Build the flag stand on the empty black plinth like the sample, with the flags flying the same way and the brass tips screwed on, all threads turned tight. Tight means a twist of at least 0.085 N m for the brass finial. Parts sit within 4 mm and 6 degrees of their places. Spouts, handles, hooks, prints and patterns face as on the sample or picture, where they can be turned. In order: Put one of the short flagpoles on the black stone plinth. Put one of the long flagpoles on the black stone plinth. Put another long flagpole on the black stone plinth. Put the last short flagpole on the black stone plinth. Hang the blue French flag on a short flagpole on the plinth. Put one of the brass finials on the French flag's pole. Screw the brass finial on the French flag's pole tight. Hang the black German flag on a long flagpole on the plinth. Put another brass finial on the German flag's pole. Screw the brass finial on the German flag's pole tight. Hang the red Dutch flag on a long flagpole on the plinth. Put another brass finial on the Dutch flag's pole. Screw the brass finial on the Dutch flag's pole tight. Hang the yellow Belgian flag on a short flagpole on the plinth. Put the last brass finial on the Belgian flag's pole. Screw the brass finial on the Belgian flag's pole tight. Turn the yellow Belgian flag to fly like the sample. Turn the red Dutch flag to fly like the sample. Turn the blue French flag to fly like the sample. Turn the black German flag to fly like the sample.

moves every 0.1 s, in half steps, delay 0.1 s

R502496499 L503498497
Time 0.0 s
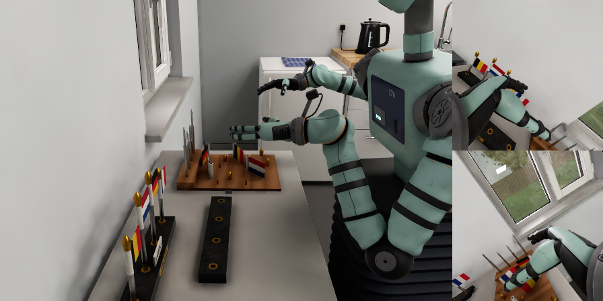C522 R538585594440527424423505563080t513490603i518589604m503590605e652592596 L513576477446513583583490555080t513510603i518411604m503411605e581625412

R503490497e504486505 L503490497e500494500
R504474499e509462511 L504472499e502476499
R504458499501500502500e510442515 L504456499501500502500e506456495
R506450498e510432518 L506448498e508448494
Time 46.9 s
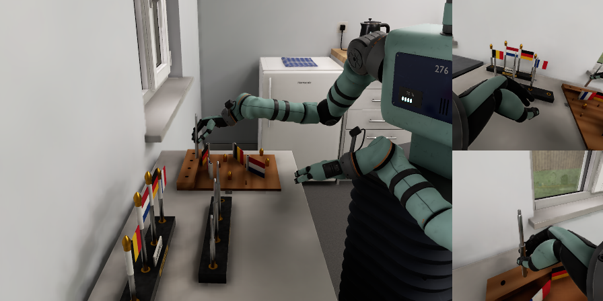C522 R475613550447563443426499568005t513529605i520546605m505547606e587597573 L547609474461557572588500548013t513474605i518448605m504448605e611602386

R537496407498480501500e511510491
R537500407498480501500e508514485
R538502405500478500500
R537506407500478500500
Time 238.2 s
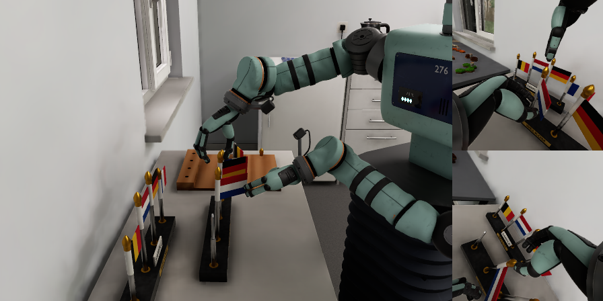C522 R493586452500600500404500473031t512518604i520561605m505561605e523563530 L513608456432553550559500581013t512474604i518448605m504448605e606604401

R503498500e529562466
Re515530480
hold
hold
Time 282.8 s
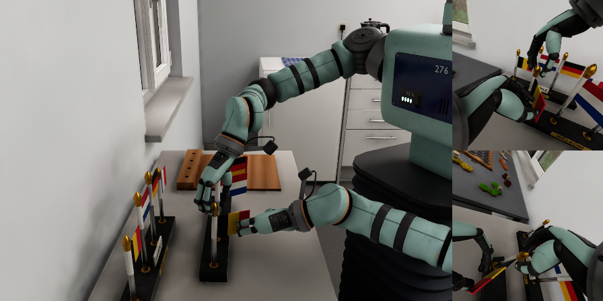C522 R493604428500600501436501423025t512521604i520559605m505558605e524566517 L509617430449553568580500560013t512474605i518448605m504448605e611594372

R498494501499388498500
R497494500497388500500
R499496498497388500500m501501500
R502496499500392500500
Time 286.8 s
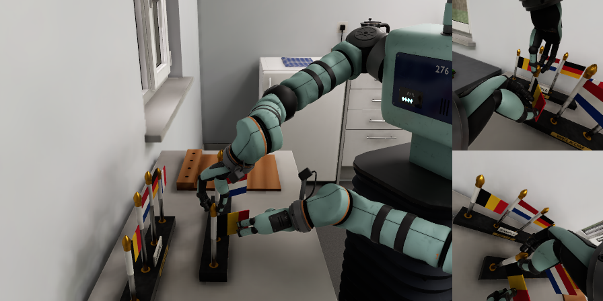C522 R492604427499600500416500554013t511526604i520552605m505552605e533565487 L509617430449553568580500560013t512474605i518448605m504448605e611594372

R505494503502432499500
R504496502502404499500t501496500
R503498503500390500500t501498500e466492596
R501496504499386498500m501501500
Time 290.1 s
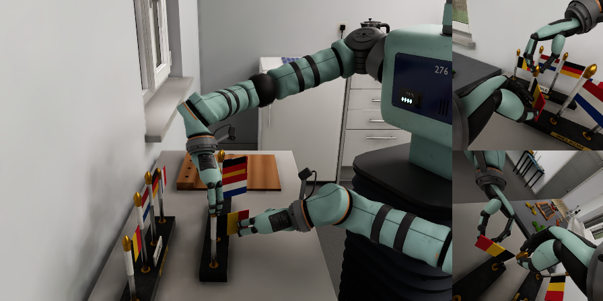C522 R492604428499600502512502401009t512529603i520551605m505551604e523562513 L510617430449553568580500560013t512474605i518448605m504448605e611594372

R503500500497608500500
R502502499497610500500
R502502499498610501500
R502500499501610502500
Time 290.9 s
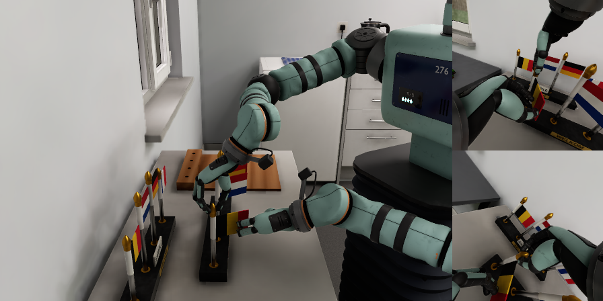C522 R492604428501600499400501497009t512529603i520551604m505550604e525562503 L509617430449553568580500560013t512474605i518448605m504448605e611594372

R503500500503580503500t500504499i500498500m500498500
R504500502503552500500t500499500i500501500m500500499
R504496505m500501500
R504494505501502502500t501498500i500502500m500502500
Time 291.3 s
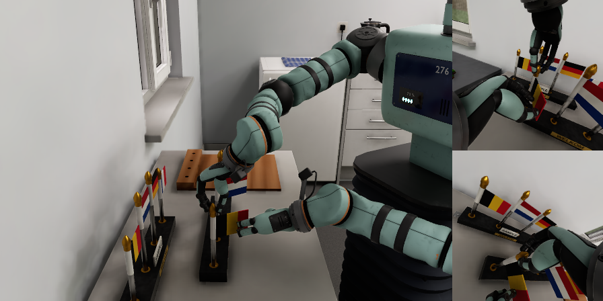C522 R492604427500600500416500555011t511528604i520551605m505551605e531562487 L510617430449553568580500560013t512474605i518448605m504448605e611594372

R505494506501482502500t501498500i500503500m500502500
R508494506500462500500t501495500i500505500m500505500
R507496505500430500500t501495500i500505500
R503496503502402499500m500504500
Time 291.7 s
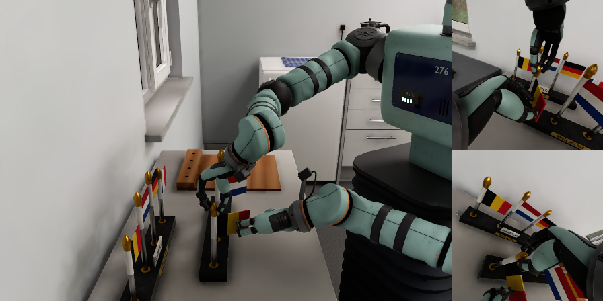C522 R492604428500600500412500548015t512526604i520554605m505553605e529563491 L509617430449553568580500560013t512474605i518448605m504448605e611594372

R501496504502392499500t500497501e472496591
R501496504499388498500m500501501
R501498502499388498500
R501496502500388500500
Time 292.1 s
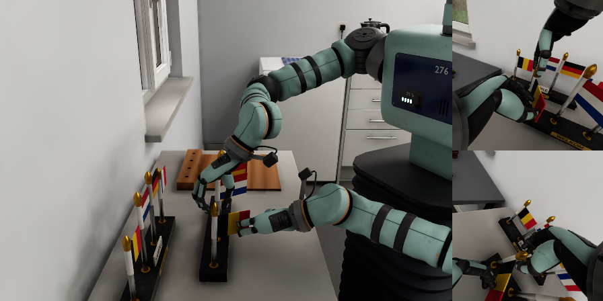C522 R493604428500600501406500467025t512520605i520558605m505558605e523563510 L509617430449553568580500560013t512474605i518448605m504448605e611594372

R500496503499388498500
R498496501499388498500
R497496500499388498500
R497494500499388498500
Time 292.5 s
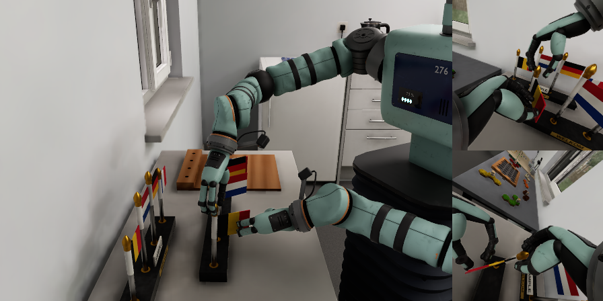C522 R493604429499600502463501407026t512520605i520558605m505558606e522561520 L509617430449553568580500560013t512474605i518448605m504448605e611594372

R499494498499388498500
R502494499499392498500
R503494497499410498500
R504496499500434500500
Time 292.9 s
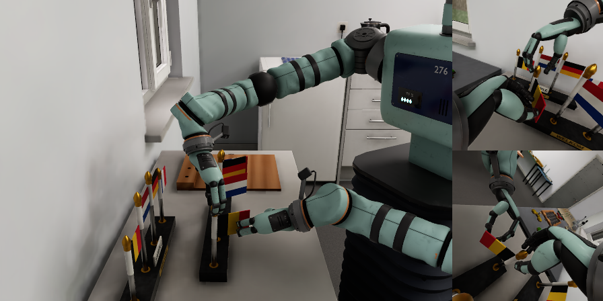C522 R492604429500600501544501410025t512520605i520558605m505558606e523560506 L509617430449553568580500560013t512474605i518448605m504448605e611594372

R506496500501464502500
R504496502501488502500
hold
hold
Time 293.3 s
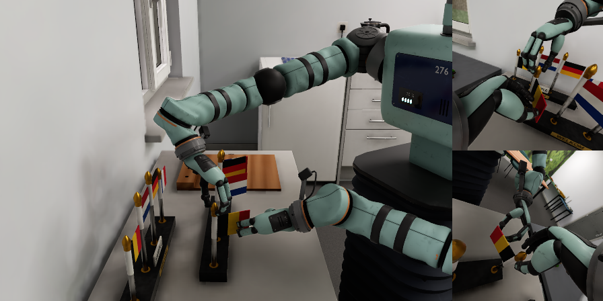C522 R492604428500600500570500429025t512520605i520558605m505558606e526555492 L510617430449553568580500560013t512474605i518448605m504448605e611594372

R505496503t501504500i500499501m500496500
Rt501507500i500493501m500494500
Rm500494500
R504498505500502500500t500506500i500493500m500494500
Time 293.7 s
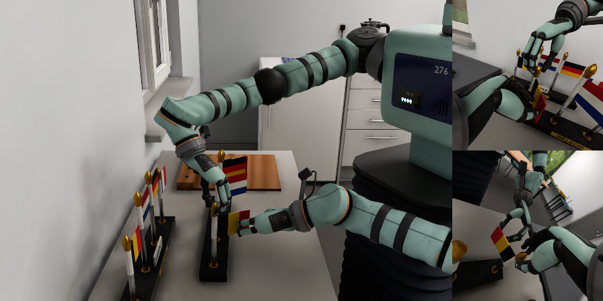C522 R493604428500600500570500429020t513523605i520556606m505555606e526555493 L509617430449553568580500560013t512474605i518448605m504448605e611594372

Rt500504499i500497499m500497499
R503498503500504500500t500509497i499495498m500496498
R504498502498508501500t501515494i499493497m500494496
R504500502498514501500t502516494i499492497m500493496
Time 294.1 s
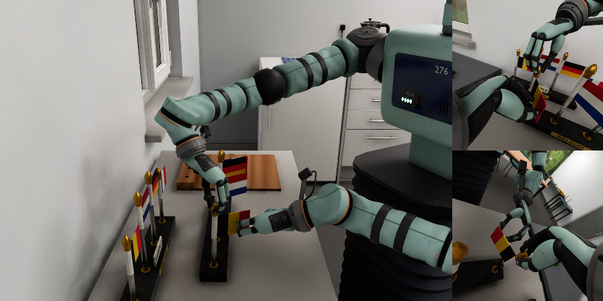C522 R493604428500600500569500427011t513527605i520551605m505551605e526556494 L509617430449553568580500560013t512474605i518448605m504448605e611594372

R501500502500534500500t502516494m500492497
R500500500500558500500
R498500501500582500500
R498502501500600500500
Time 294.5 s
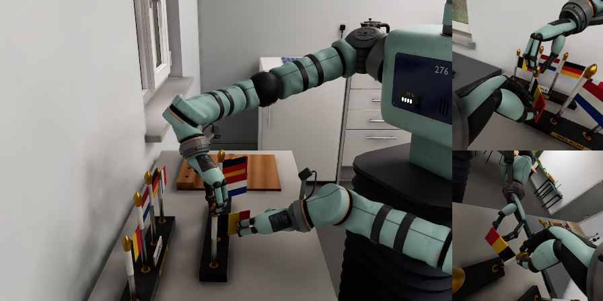C522 R492604428499600501547501412009t513529604i521550605m505550605e524560504 L510617430449553568580500560013t512474605i518448605m504448605e611594372

R500502500498608501500
R503500500498608501500
R503502500498608501500
R503502500498610501500
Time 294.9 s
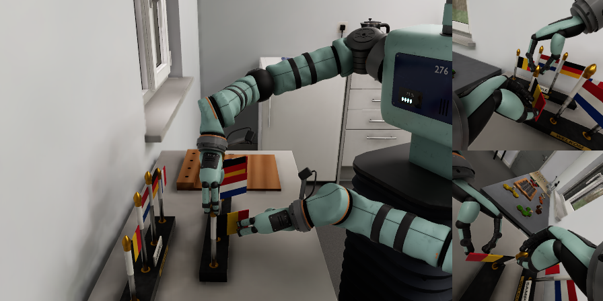C522 R492604428500600501471501404008t513529604i521550605m505550605e522560519 L510617431449553568580500560013t512474605i518448605m504448605e611594372

R502502499498610501500
R500500500498610501500
R500500500500610503500
R502500499501610502500
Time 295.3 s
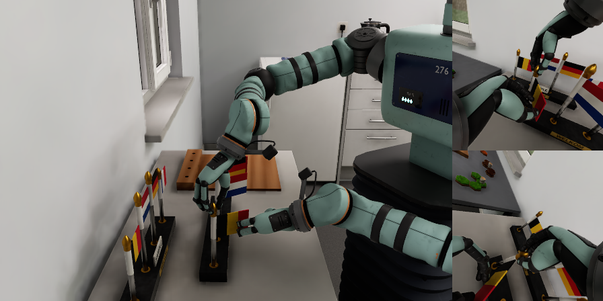C522 R492604428501600500410500457008t513529604i521550605m505550605e522560513 L510617430449553568580500560013t512474605i518448605m504448605e611594372

R503500500501610502500
R503500500501606502500t503512496i498494498m499494497
R503500500501580502500t501504499i499498499m500498499
R504500502503552503500t500499500i500501500m500501500
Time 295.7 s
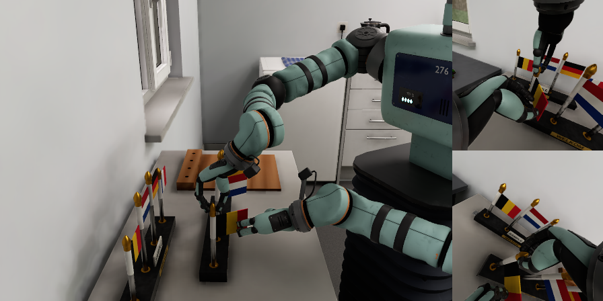C522 R492604428500600499407501537009t513529604i521550605m505550605e527561493 L510617430449553568580500560013t512474605i518448605m504448605e611594372

R504498505501526502500t500499500
R504494505500502500500t500499500i500502500m500502500
R507494505500480500500t500498500i500503500m500502500
R507494505500462500500t500494500i500506500m500506500
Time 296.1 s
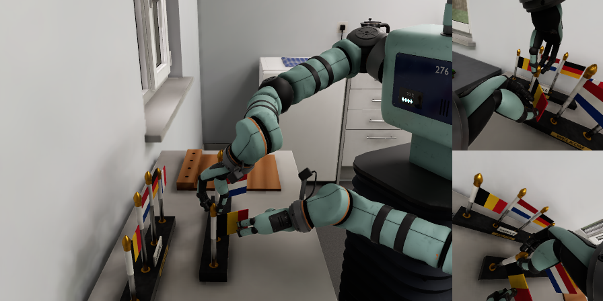C522 R492604428499600500418500557012t512527604i521551605m505552605e530560488 L510617430449553568580500560013t512474605i518448605m504448605e611594372

R505494503502432499500i500506500m500506500e478502561
R504496505502402499500
R503496503500390500500
R501498504500388500500
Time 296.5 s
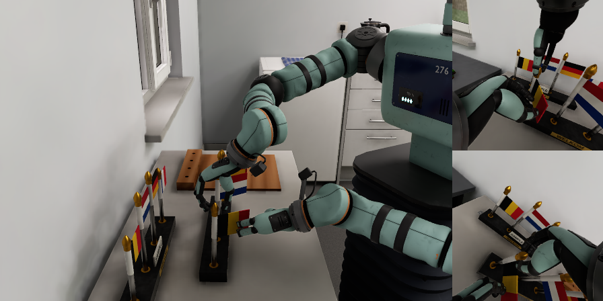C522 R493604428500600501400500509024t512521604i521558605m505558605e525561501 L510617430449553568580500560013t512474605i518448605m504448605e611594372

R500498503500388500500
R501498502499388498500
R501496502499388498500t501499500
R498496501499388498500
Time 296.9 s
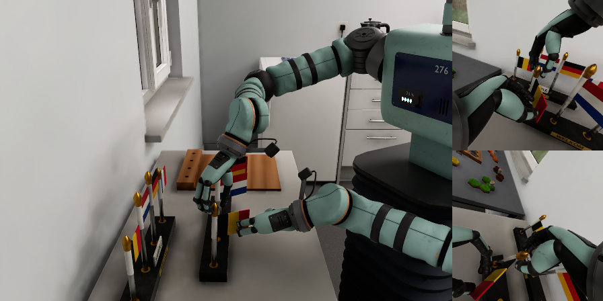C522 R493604428500600501428500431025t512521604i521558605m505559605e522561518 L509617430449553568580500560013t512474605i518448605m504448605e611594372

R497494500499388498500
R497494500499388498500
R499496498499388498500
R502496499500392500500
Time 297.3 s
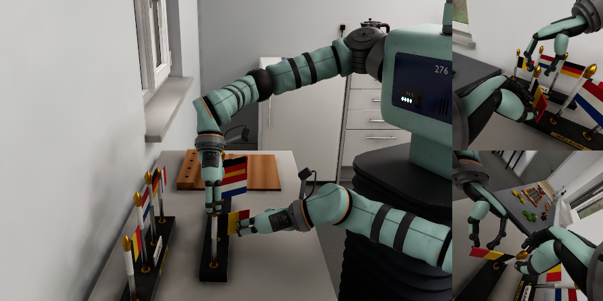C522 R493604429499600501505501400026t513520604i521558605m505559605e522560516 L509617430449553568580500560013t512474605i518448605m504448605e611594372

R504494499500410500500
R504494499500434500500
R506496500501464502500
R505496503501488502500
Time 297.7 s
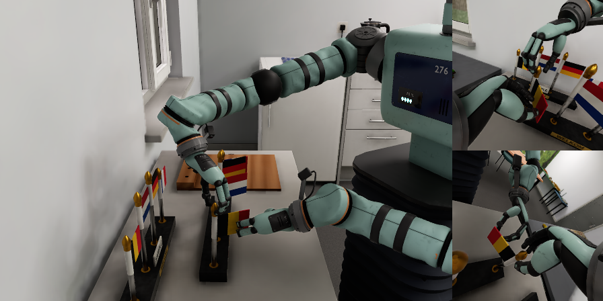C522 R492604428500600500566500425026t513520604i521558605m505559605e525556496 L509617430449553568580500560013t512474605i518448605m504448605e611594372

R503496503
hold
hold
R504498502t500502500i499499500m500498500
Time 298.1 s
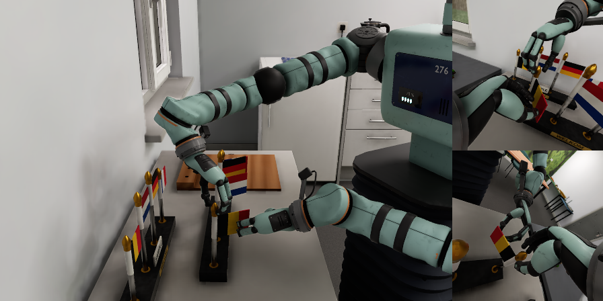C522 R492604428500600500570500429026t513520604i521558605m505559605e526555493 L509617430449553568580500560013t512474605i518448605m504448605e611594372

R506498500t500504500i499496500m500495500
R504498502500502500500
Rt500503500i500497500m500495500
R504496505500502500500t500503500i500497500m500495500
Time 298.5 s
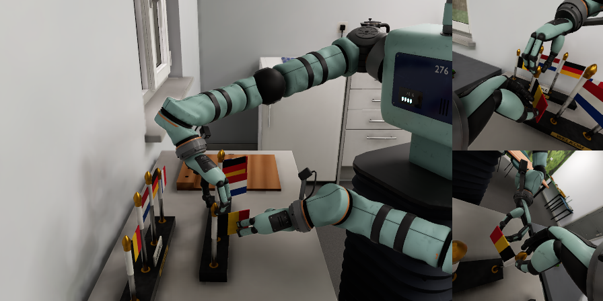C522 R493604428500600500570500428019t513524604i520555605m505554605e526555493 L509617430449553568580500560013t512474605i518448605m504448605e611594372

Ri500497500m500495500
R504496502500502500500t500503500i500497500m500495500
R504498502500504500500t499503500i500496500m500499500
R504500502500508500500t499499500m500501499
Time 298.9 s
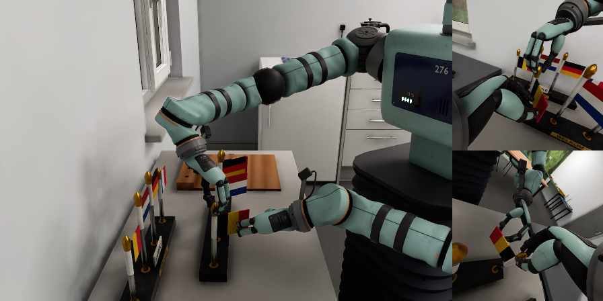C522 R493604428500600500568500427013t513525604i520552605m505550606e526556494 L509617430449553568580500560013t512474605i518448605m504448605e611594372

R504500502500514500500i500496500
R500500500500532500500t501506499i500499500m500496499
R496500498500556500500t502517495i499496498m500491497
R496500498498582501500t503525490i498492496m499488495
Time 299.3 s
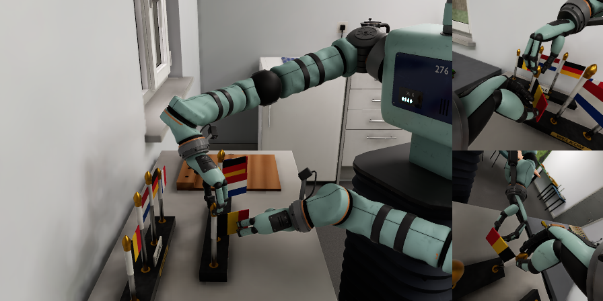C522 R493604428500600501558501419012t512525604i520549605m505550605e524558500 L510617430449553568580500560013t512474605i518448605m504448605e611594372

R496500498498600501500t503526489i498489495m499487494
R498500501498606501500
R503500500498608501500t503524490
R504500499498610501500
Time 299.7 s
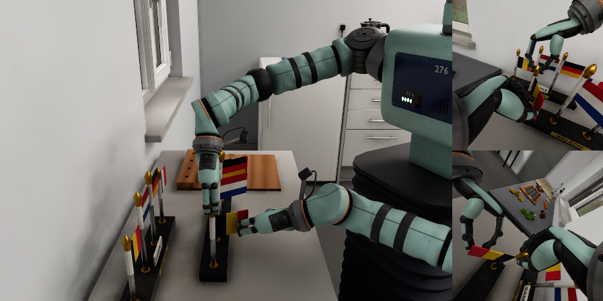C522 R491605428500600502481502402008t513528604i520549604m506549605e522560516 L510617431449553568580500560013t512474605i518448605m504448605e611594372

R502500499498610501500
R502500499498608501500
R502500499498610501500
R502500499500610503500
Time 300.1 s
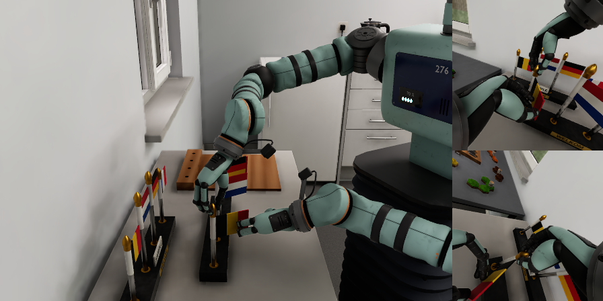C522 R492605427501600500415501447008t513528604i520549604m506549605e521558515 L509617430449553568580500560013t512474605i518448605m504448605e611594372

R501500502501610502500e516498411
R501500502501610502500
R500500500503606503500
R503500500503582503500t504524489m498486493
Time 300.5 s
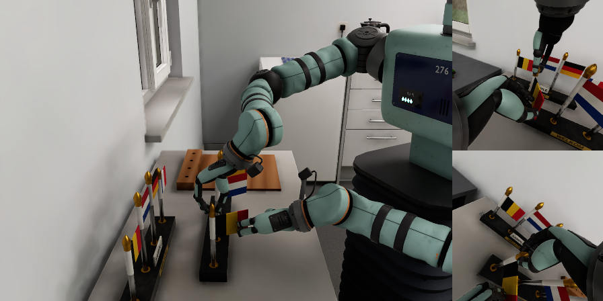C522 R491605427501600499402501518008t513528604i520549604m506549605e525558498 L510617430449553568580500560013t512474605i518448605m504448605e611594372

R504500502501552502500
R503498503501526502500
hold
R503498503t504522490i497487495m502490494 Lt500499500
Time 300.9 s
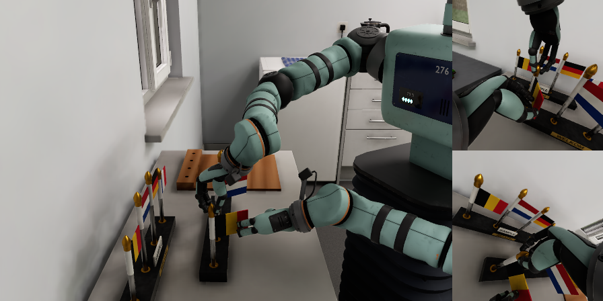C522 R491605427499600500418499558006t513530603i520550605m502546604e530557486 L510617430449553568580500560013t512474605i518448605m504448605e611594372

hold
Rt502517494i498490497m502492496
R503496503502498499500t501506498i500496499m501497499 Lt501500500
R504494505t500499500i501500500m499500500
R504494505499496498500t500499500i500501500m499501500
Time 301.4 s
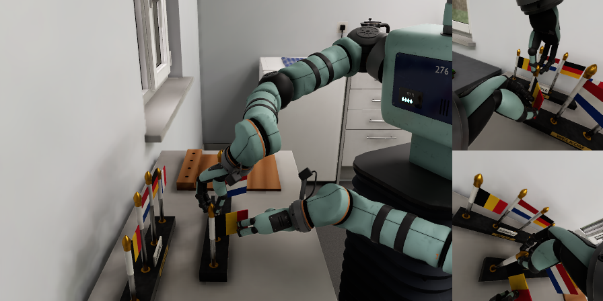C522 R491605427499600501418499557007t513529604i521551605m503547605e530556486 L510617430449553568580500560012t512473605i518448605m504448605e611594372

R505494503500492500500t500499500i499502500m499501500
R508494506500480500500t500499499i499502499m499502499
R511494507500462500500t500495500i500506500m499507500
R508496506500434500500t500493501i500507500m501510500
